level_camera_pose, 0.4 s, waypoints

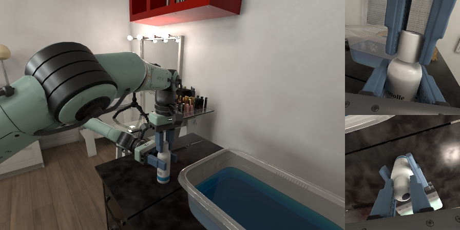R -14 298 520, 0 100 0, -82 0 -57, 28. L 3 349 507, 79 0 -61, -61 0 -79, 48. Camera 1196, 2 33 94, 100 -5 0
R497575380500600500418500443028 L501587377579500439439500421048

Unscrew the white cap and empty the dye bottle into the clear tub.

R497574380500600500507500400023 L501587376575500434434500425043
